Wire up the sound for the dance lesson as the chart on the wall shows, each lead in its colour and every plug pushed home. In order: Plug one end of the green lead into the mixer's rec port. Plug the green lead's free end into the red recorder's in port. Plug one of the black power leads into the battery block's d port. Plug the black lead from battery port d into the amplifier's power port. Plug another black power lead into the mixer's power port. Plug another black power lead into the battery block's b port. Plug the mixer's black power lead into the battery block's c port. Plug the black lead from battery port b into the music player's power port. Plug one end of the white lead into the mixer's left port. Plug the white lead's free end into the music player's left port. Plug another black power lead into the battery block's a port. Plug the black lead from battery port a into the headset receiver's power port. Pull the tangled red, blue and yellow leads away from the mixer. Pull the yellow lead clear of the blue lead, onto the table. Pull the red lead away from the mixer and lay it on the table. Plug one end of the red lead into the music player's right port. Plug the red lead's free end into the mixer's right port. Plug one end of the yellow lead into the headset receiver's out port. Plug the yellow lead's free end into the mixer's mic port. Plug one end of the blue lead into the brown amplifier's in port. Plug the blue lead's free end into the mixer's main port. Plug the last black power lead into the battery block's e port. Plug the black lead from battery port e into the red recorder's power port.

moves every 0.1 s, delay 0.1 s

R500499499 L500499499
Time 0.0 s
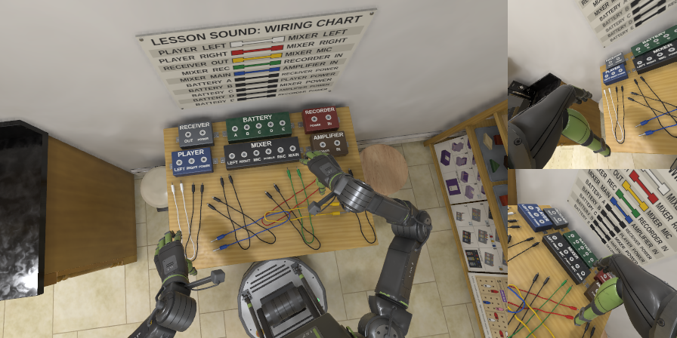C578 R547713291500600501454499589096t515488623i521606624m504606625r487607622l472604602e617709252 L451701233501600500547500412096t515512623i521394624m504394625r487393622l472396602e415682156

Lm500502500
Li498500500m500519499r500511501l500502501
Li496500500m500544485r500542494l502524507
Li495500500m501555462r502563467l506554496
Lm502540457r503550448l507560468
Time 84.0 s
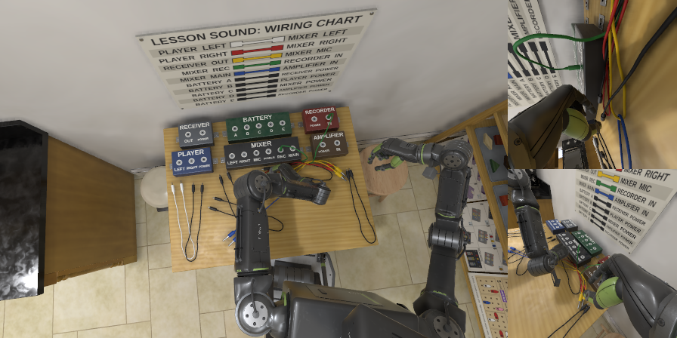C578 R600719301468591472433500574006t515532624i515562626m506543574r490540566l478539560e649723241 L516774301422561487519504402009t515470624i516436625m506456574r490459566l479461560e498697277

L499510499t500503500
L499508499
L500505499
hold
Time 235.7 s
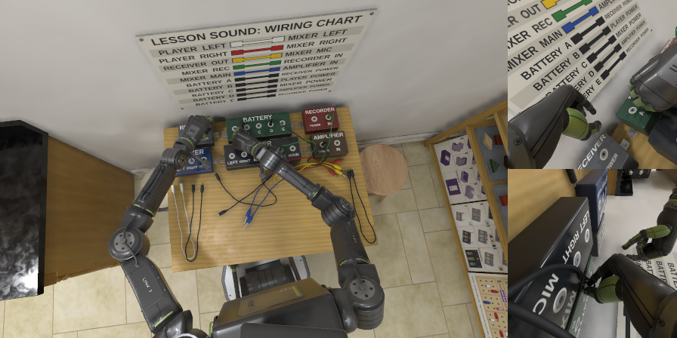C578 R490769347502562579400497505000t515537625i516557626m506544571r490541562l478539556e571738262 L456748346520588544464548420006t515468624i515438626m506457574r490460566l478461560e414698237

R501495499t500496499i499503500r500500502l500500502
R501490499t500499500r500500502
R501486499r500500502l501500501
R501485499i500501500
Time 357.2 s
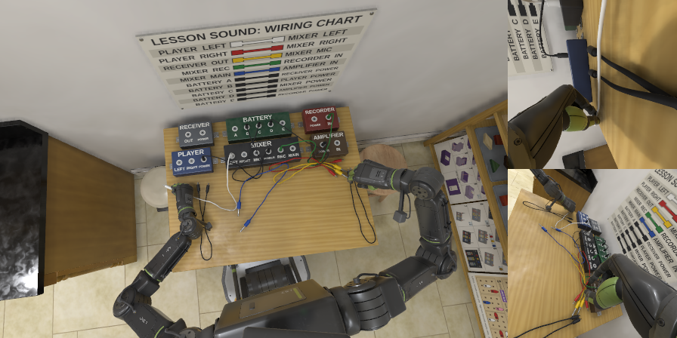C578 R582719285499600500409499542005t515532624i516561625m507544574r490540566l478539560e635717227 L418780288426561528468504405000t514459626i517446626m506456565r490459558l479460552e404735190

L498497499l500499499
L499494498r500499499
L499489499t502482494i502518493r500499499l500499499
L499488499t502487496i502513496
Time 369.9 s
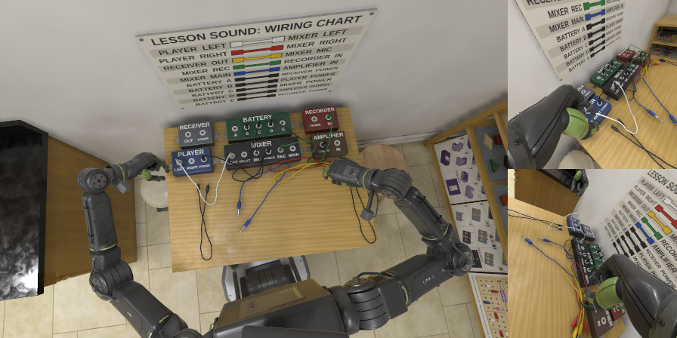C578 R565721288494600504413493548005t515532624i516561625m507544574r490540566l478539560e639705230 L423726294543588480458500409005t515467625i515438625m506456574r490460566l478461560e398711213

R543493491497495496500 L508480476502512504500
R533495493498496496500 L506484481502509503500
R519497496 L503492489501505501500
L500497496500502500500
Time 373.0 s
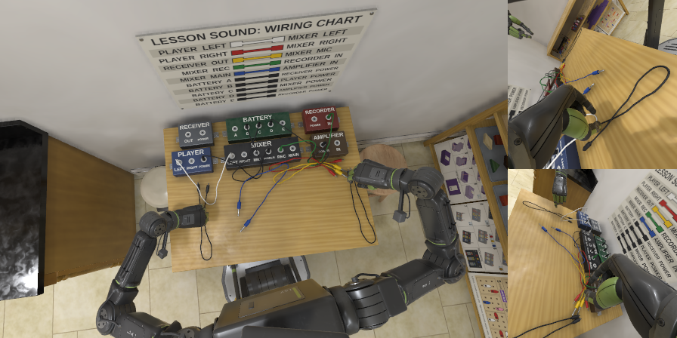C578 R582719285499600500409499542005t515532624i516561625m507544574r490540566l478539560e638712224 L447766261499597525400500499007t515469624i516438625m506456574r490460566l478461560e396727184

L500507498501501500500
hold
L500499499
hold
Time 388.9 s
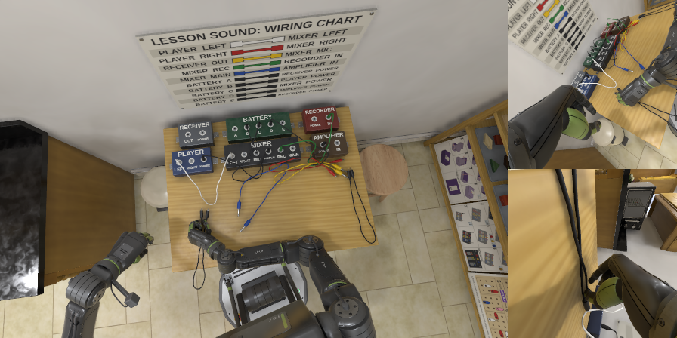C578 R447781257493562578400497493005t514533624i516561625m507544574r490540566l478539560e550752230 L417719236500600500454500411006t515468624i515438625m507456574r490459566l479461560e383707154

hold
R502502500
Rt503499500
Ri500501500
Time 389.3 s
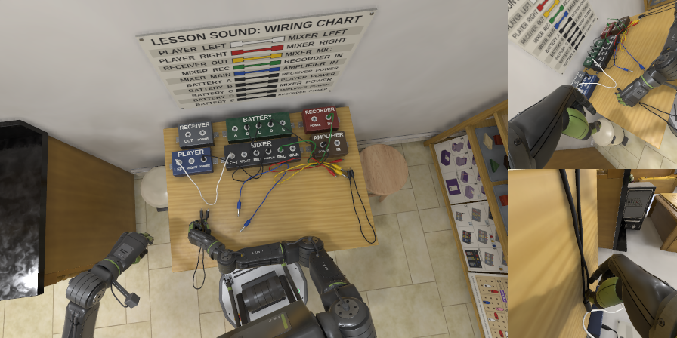C578 R447782257493561579400497493005t513533624i516561625m507544574r490540566l478539560e549752230 L417719236500600500454500411006t515468624i515438625m507456574r490459566l479461560e383707154

Rt504498500
hold
Rt502504500i500496500
hold
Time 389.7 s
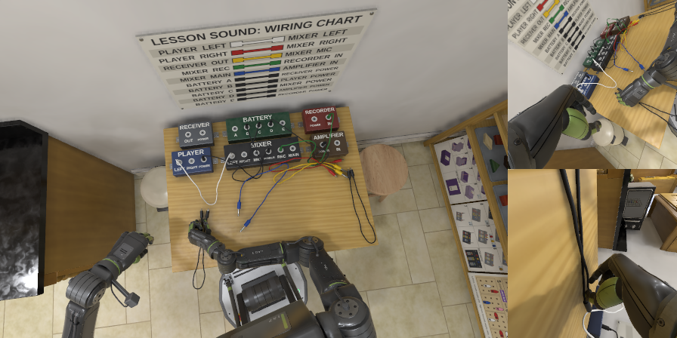C578 R447782257492561579400497493005t513532624i516561625m507544574r490540566l478539560e549752230 L417719236500600500454500411006t515468624i515438625m507456574r490459566l479461560e383707154

Ri501495500
Rt502505500i501494500
Ri501493499
Rt501504500i501492499
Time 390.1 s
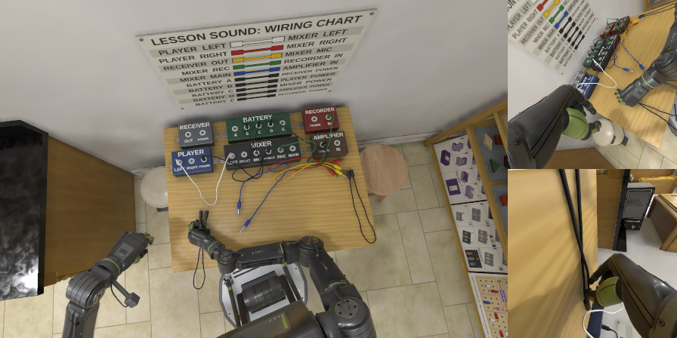C578 R447782257492561579400496493001t514536624i516559626m507544574r490540566l478539560e549752230 L417719236500600500454500411006t515468624i515438625m507456574r490459566l479461560e383707154

Rt501505500i501491498
hold
Rt501505500i501491498
Rt501500500
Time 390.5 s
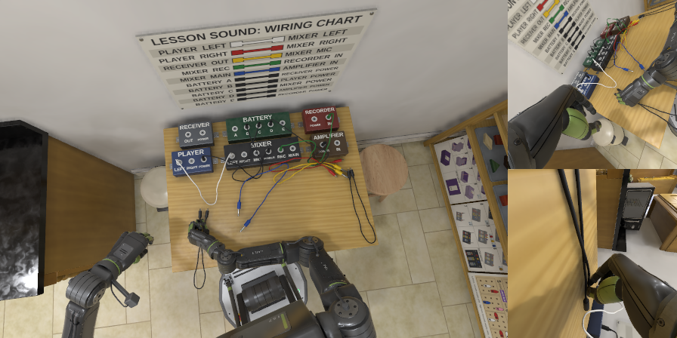C578 R447782257492561579400496493000t514540625i516556627m507544574r490540566l478539560e549752230 L417719236500600500454500411006t515468624i515438625m507456574r490459566l479461560e383707154

hold
Rt502506498i502491497
Rt502511497i502489496m500500497r500501498l501501498
Rr500500497
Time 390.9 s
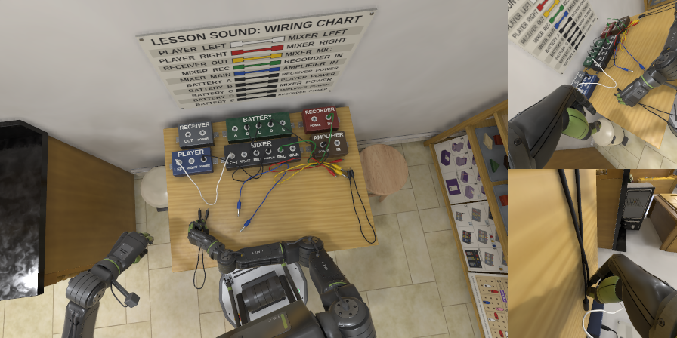C578 R447782257492561579400496493000t514539625i516555626m507544574r490540566l478539560e549752230 L417719236500600500454500411006t515468624i515438625m507456574r490459566l479461560e383707154

Rm500500497r500500497l501500497
Rm500500497r500500497l500500498
Rm500500497l500500498
Rr500501498l500501498
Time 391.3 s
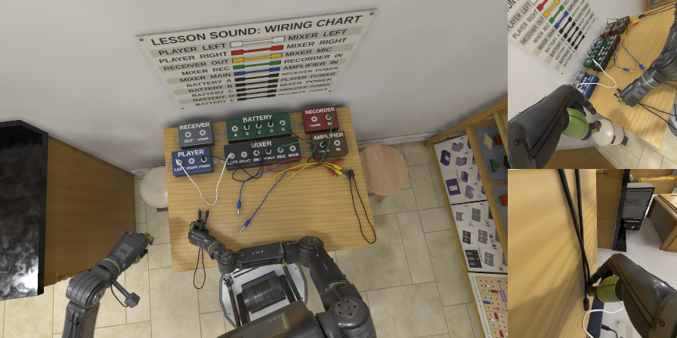C578 R447782257492561579400496493000t514541625i516556627m507544570r490540562l479540556e550752230 L417719236500600500454500411006t515468624i515438625m507456574r490459566l479461560e383707154

hold
L503496501500502501500t500495500i500505500
R502499501 L507492505501506501500
R503496501 L512493510502511502500t500495500i501505500
R503493500 L517498513503517504500t500495499i501505499m500500499r500500499
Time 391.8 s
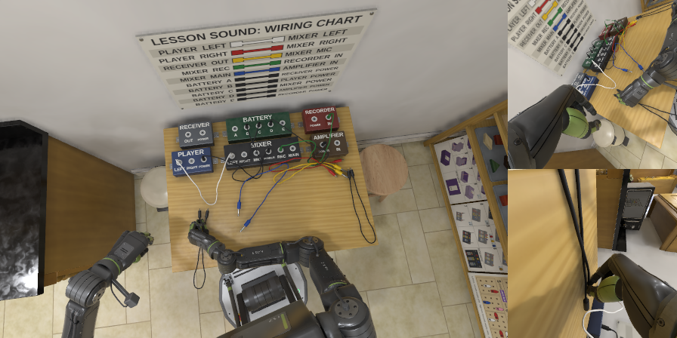C578 R447781257492561579400496493000t514541625i516556627m507544568r490541561l479541555e550752230 L418718237499600500451500413001t515465625i516441626m507456574r490459566l479461560e383708156

R502490499m500500499e498497505 L521504516504521504500t500500499i500501500m499500500r500501500
R502488499501501500500t502508498i502489497m500500498r499501498l500500499 L524509519505525504500t500499500
R503485499 L526514520506527504500t500501500m500500501
R505482499501502500500m500500498l500500499 L526518519507527504500t500500501
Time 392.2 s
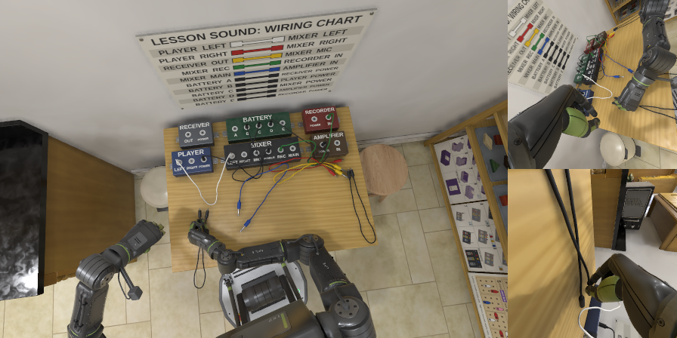C578 R448778257493561579400497494000t514541625i516556627m507544567r490541560l479541555e550751232 L426720245495600507426501432000t515462624i516444625m506456574r490460566l479461560e386711168

R508478499502503500500t501509497i501489497l500500499 L526521519507526503500r500499500
R510475498503505500500 L526524518507526502500
R515474497505507500500r500501499 L525527517507526501500
R520473496507509499500t502510497i502489497 L524530516508525500500
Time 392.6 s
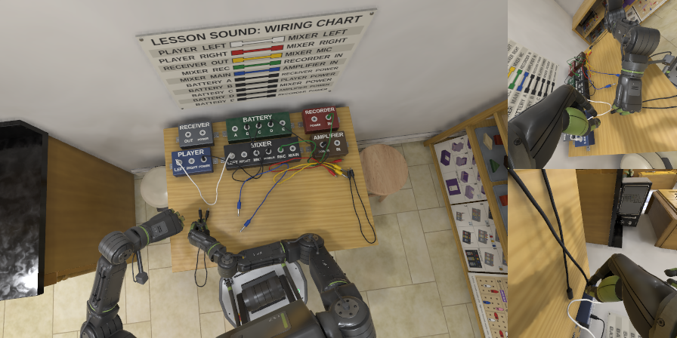C578 R451769257497559581400497498000t514540625i516554626m507544566r490542559l478541553e549751232 L437729254495598519406502467000t515462625i516444626m506456575r490460566l479461560e392717178

R525475495508511498500 L523534514507524500500
R527478494509512498500e499503495 L522539512507523500500
R529482494510513498500e499503495 L519540510506520499500
R530485495510514497500m500500501r500499500e499503492 L515538507504515499500
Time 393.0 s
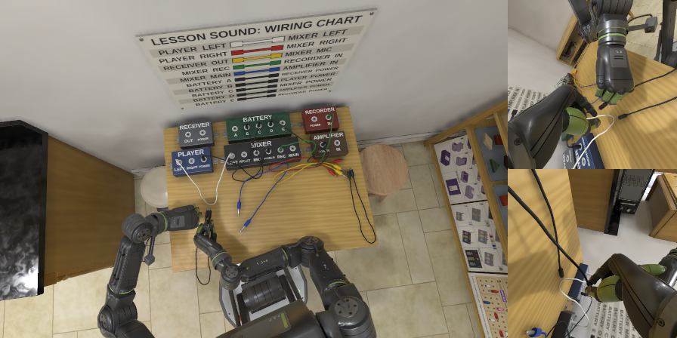C578 R461759255510550586401498512000t515540625i517554626m507544565r490542558l478541553e550753229 L446745261504596529400503503000t515462625i516444626m506456575r490460566l479461560e400724185

R527489494509513496500r500499501l501500501e499503491 L510532504503509500500
R524493495508512496500m500500502e499503493 L506526502502505500500
R521495496507510497500r500500501 L503521500501503500500
R517497497506508498500r500500501 L502516500
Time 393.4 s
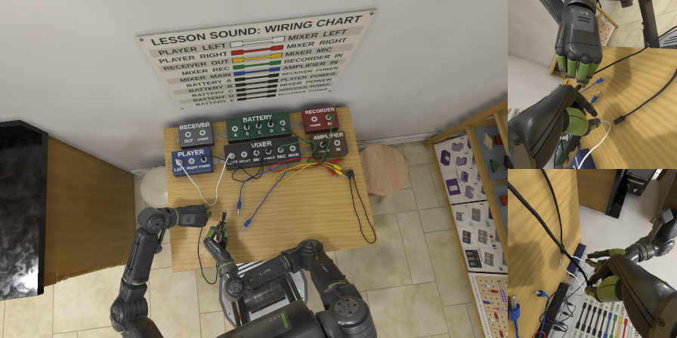C578 R473753253528537589405500531000t515540625i517554626m507544567r490542559l479541554e550754226 L451760264510594532402504519000t515462625i516444626m506456575r490460566l479461560e405730186

R511498498504505498500 L501509499
L501503499
R502499499500501500500m500500499r500500499
R501499499m500500498l500500499
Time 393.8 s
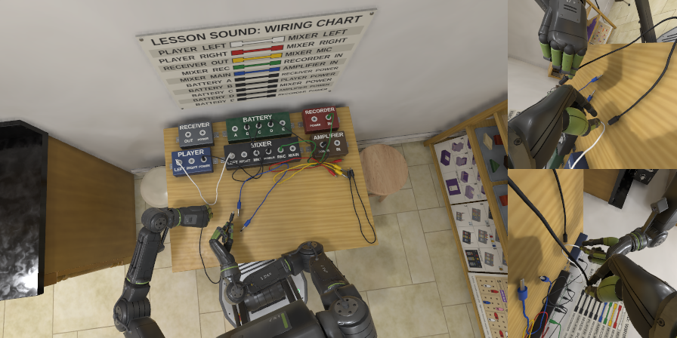C578 R478752253536531588407500538000t515540625i517554626m507544568r490542560l479541554e550755225 L451765264510594533402504520000t515462625i516444626m506456575r490460566l479461560e406731185

hold
Rr500501499
hold
L502498500
hold
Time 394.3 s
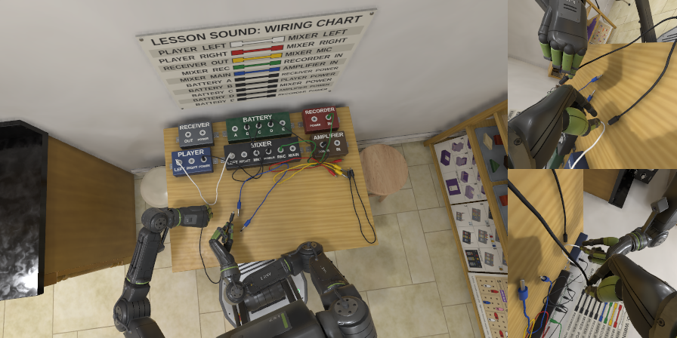C578 R478752252536531588408500538000t515540625i517554626m507544566r490542558l478541553e550755225 L451765264510594533402504520000t515462625i516444626m506456575r490460566l479461560e406731185

hold
hold
L501504500500501500500
L501510501500502500500
L502516502
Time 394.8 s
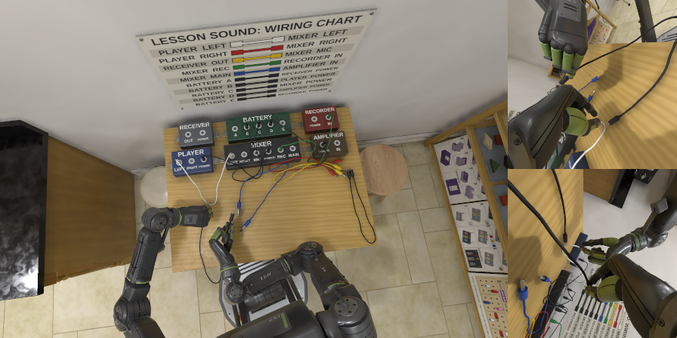C578 R478752252536531588408500538000t515540625i517554626m507544566r490542558l478541553e550755225 L451765264510594533402504521000t515462625i516444626m506456575r490460566l479461560e406731186

L502518503500501500500
L502519502500502500500
L502519500
L501514499
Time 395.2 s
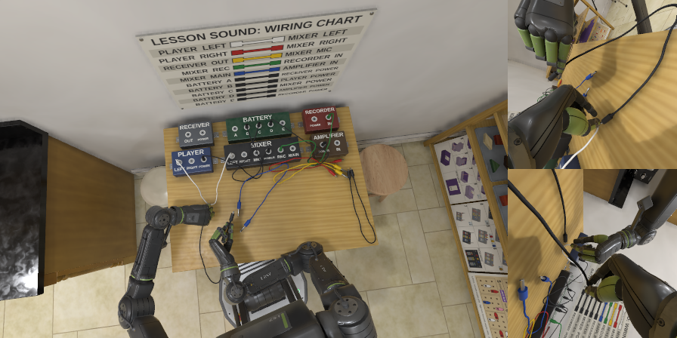C578 R478752252536531588408500538000t515540625i517554626m507544566r490542558l478541553e550755225 L452773265512594532403504523000t515462625i516444626m506456575r490460566l479461560e409733187

L501509500
L501505500
L501505499
hold
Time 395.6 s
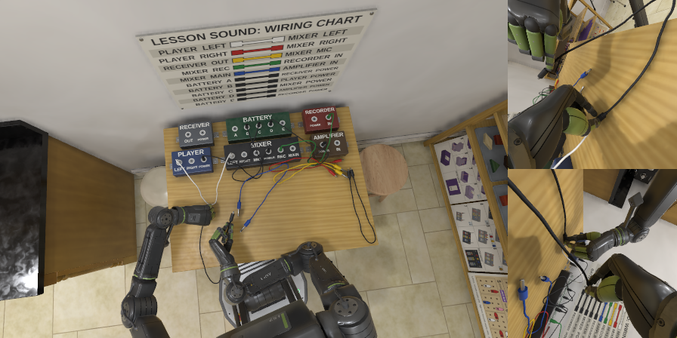C578 R478752252536531588408500538000t515540625i517554626m507544566r490542558l478541553e550755225 L452778265512594532403504523000t515462625i516444626m506456575r490460566l479461560e410735186

L502504499500501500500t501501500
Lt502501500
hold
R501498502
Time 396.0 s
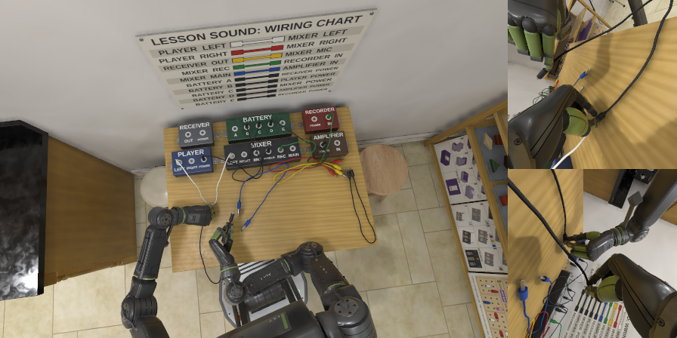C578 R478752252536531588408500538000t515540625i517554626m507544566r490542558l478541553e550755225 L451778265512594533403504524000t514462624i516444626m506456575r490460566l479461560e410735186

R502494511 L502502499
R502490522500499500500 L502501500t503501501
R502489536499498500500 L502501500
R502489547499498501500e512487526 Lt503501501
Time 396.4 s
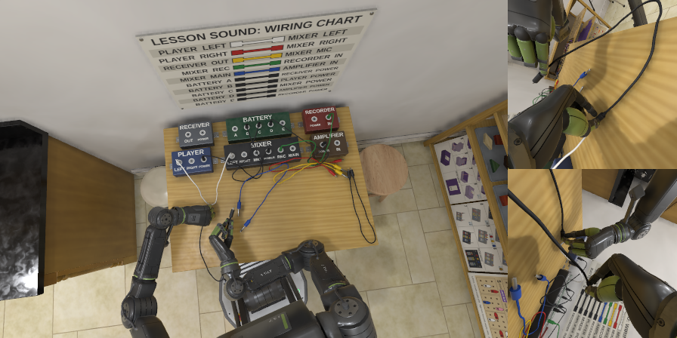C578 R478750257536531588407500538000t515540625i517554626m507544566r490542558l478541553e551754228 L451778265512594533403504524000t514462624i516444626m506456575r490460566l479461560e410735186

R503488559499498501500e514482531
R503488567499497501500e516480532 Lt502501500
R503489570498497501500e515478530
R503489570498497501500e512477528
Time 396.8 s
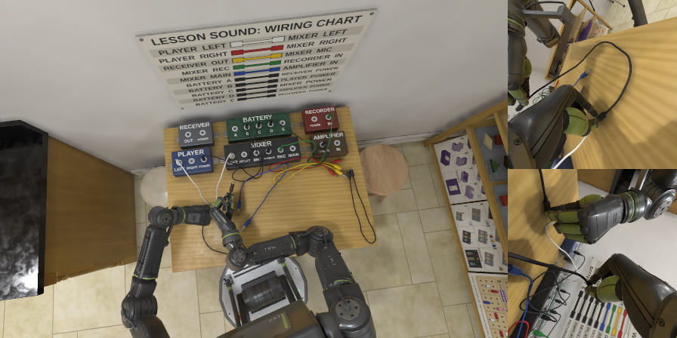C578 R479746282533533588406500535000t515540625i517554626m507544566r490542558l478541553e557747240 L452778266512594533403504524000t515462624i516444626m506456575r490460566l479461560e410735186

R503489571499497501500m500500501r500499501l500500501e509476526
R503490571499497501500e506476524
R502490571498496501500m500500502
R502491569r500500501
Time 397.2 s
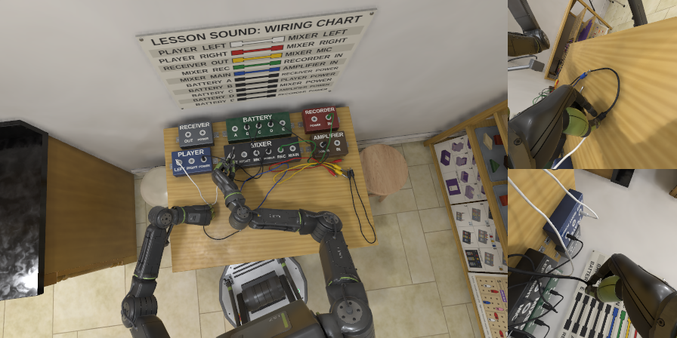C578 R479741313530535589405500532000t515540625i517554626m507544566r490542559l478541554e560736251 L452778266512594533403504524000t515462624i516444626m506456575r490460566l479461560e410735186

R503493561499497500500l501500501
R502494552499497500500 Lt501501501
R501494541499498501500
R501495530 L501500498
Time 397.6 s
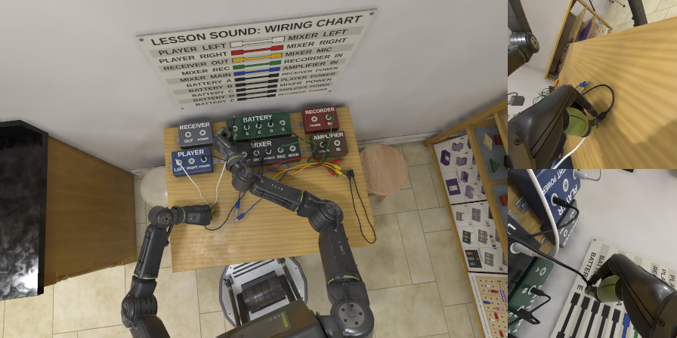C578 R480738341527538589404501529000t515540625i517554626m507544568r490542560l479540555e557726259 L452778266512594533403504524000t515462624i516444626m506456575r490460566l479461560e410735186

R503495516496501501500 L501496498
R507493505492505503500 L501490499t501507500i499494500
R510493499488509505500 L500483501500499500500t501508500
R511494498484512506500t501509497m500500499r500500499l500500499 L499477502499498500500t499505500
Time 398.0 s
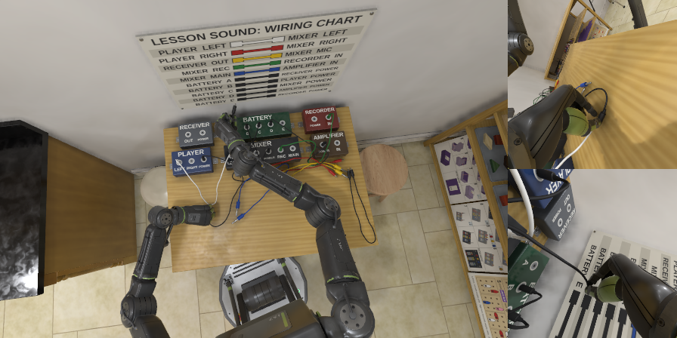C578 R482736350528544585405500532000t515540625i517554626m507544568r490542560l479541555e554721262 L452776265512594532403504524000t516464625i516443626m506456575r490460566l479461560e410734186

R512496497481515508500t501510496m500500498r500500498 L498472506498495498500t499501500
R513497496478518511500l500500498 L497470512497492496500
R511498495477519514500t501510497i501490497 L495469520496488495500
R509498494478519516500i501489496r500501499 L494469525495485493500
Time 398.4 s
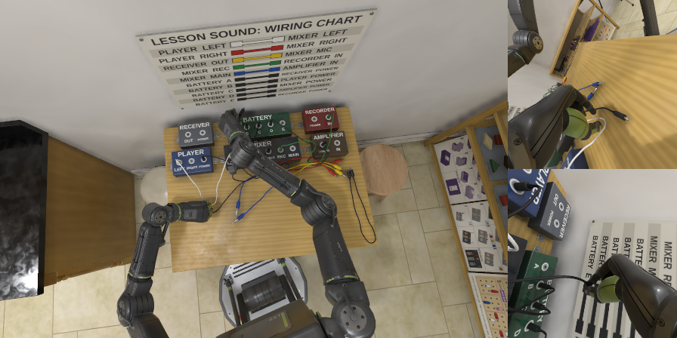C578 R487736348537569562414500552000t515540625i517554626m507544566r490542559l479541554e550717264 L451765269512594531402507517007t515469625i515438626m506456575r490460566l479461560e408731189

R506501493480519517500t501510497i501490497 L493472528496483492500
R504501494481520518500 L492475530496482491500
R501502495482520520500 L491478531497481490500
R499503496484520522500e493495502 L491481531497480490500
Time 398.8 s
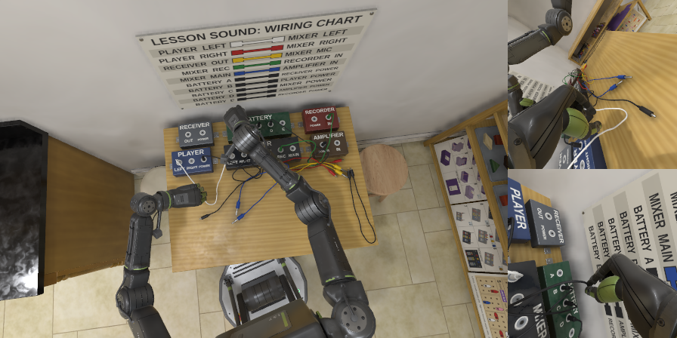C578 R489737344528592526433500575000t514540625i517554626m507544566r490542558l479541553e545714264 L448753281517595528402520492006t515469625i515438626m506456575r490460566l479461560e410726196

R497505498485520523500e497498500 L491483531498480490500
R496506501487519523500 L491485531499480490500
R495508503489519524500 L492487531500480489500
R495509505491519525500 L491488531501480489500
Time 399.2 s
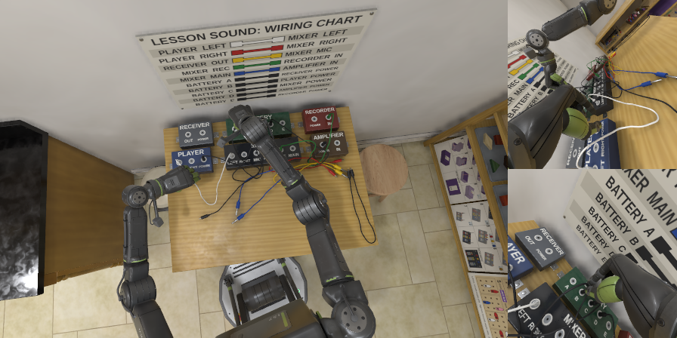C578 R487740343498600499459500591000t514540625i517554626m507544566r490542558l479541553e543714264 L444746295523593530414534463006t515469625i515438626m506456575r490460566l479461560e413723201

R495511507494519525500 L491490531502480490500
R496513509495518524500 L491492531503480490500
R497513510497516521500 L492494530504480490500
R498514509499513518500 L492496529505480490500
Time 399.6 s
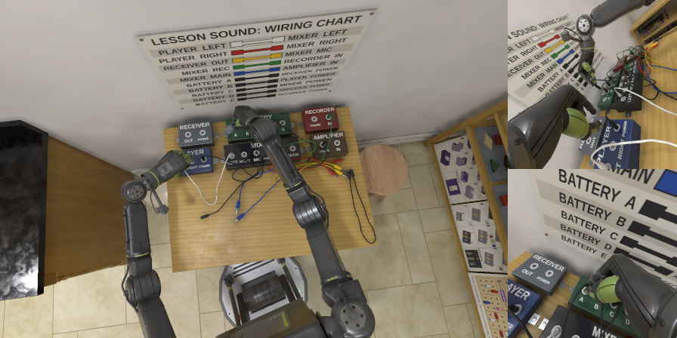C578 R483745346460592494486500599000t514540625i517554626m507544566r490542558l479541553e544721261 L439741310528588539435547441006t515469625i515438626m506456575r490460566l479461560e417723205

R499514506500510514500 L493499525505482492500e510502505
R500513504500508510500 L495502521505485493500
R500511502500505506500 L496506515504489495500
R500510501501502503500 L498509510503492497500
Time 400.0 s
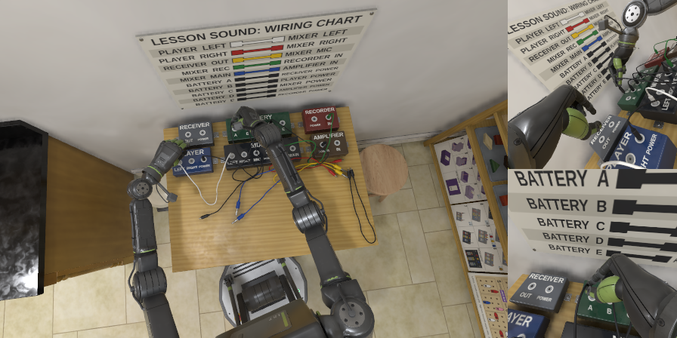C578 R481751350441581501502500600000t514540625i517554626m507544566r490542558l479541553e544726257 L436741322528581552459559430006t515469625i515438626m506456575r490460566l479461560e421724207

R501506500501501501500 L499506505
hold
hold
R500498498500500500500
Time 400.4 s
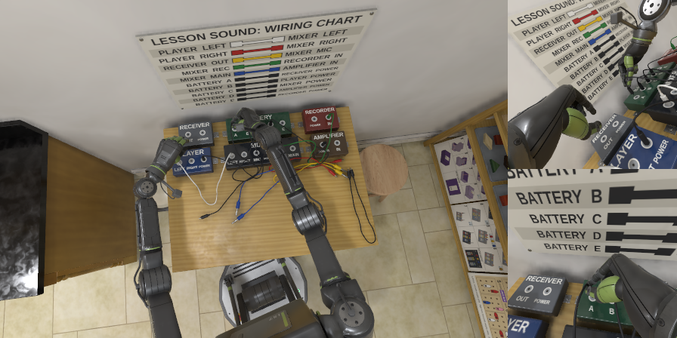C578 R481754351439579503504500600000t514540625i517554626m507544566r490542558l479541553e544727256 L435744325527579555466562429006t515469625i515438626m506456575r490460566l479461560e424725208

hold
hold
R499497498 L500498497
L499498497
hold
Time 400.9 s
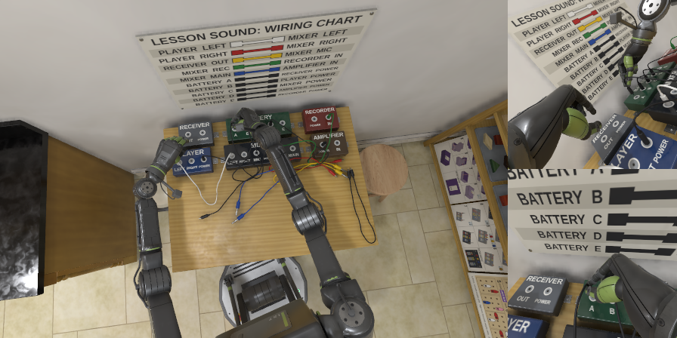C578 R481753351438579503504500600000t514540625i517554626m507544566r490542558l479541553e543727256 L435744325526579556466561429006t515469625i515438626m506456575r490460566l479461560e424725208

hold
L501498498
hold
R501499498 L505499498500497500500
R501500498 L513499497500492500500
R502501498 L521499495500488500500
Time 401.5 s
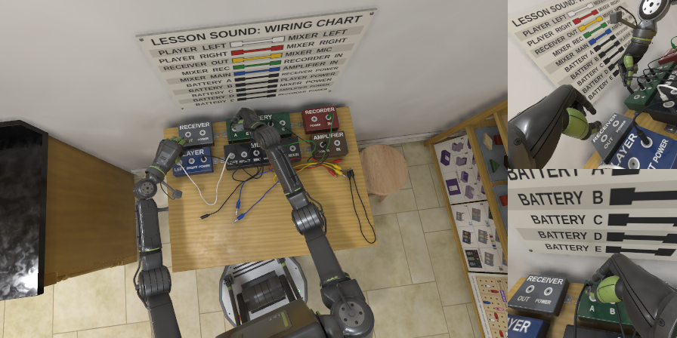C578 R481753351439579503504500600000t514540625i517554626m507544566r490542558l479541553e543727256 L436744325526579556467561428006t515469625i515438626m506456575r490460566l479461560e423726207

R502501498 L525499494500487500500
R502500499 L527499495500487500500e509513494
R502500499 L529498496501486500500e522517497
R502500499 L529497496501484500500e540523498
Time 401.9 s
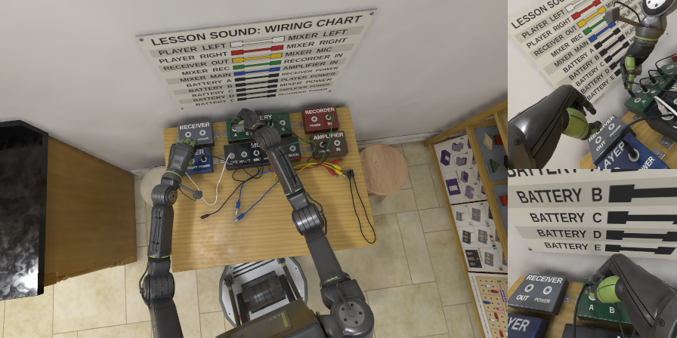C578 R481754351439579503504500600000t514540625i517554626m507544566r490542558l479541553e544728256 L445744324515579559481561423006t515469625i515438626m506456575r490460566l479461560e425733202

R502500498 L528498496500483500500e551523499
R502500498 L524499496500484500500e546516500
R501501498 L521499496500486500500e537509501
L513499497500491500500e524503502
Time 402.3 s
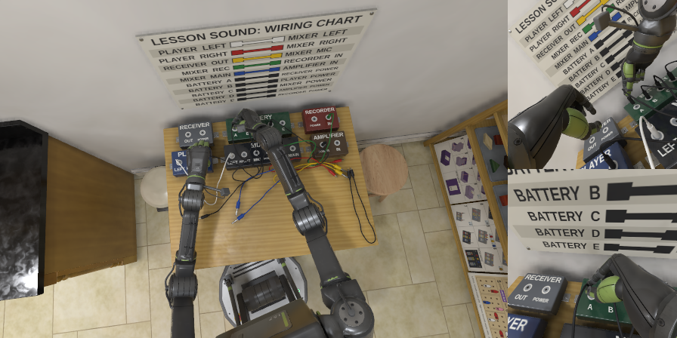C578 R482755351438579503504500600000t514540625i517554626m507544566r490542558l479541553e544728256 L457744323501579561499562421006t515469625i515438626m506456575r490460566l479461560e443742201

Le510500502
L499500499
hold
R500498499
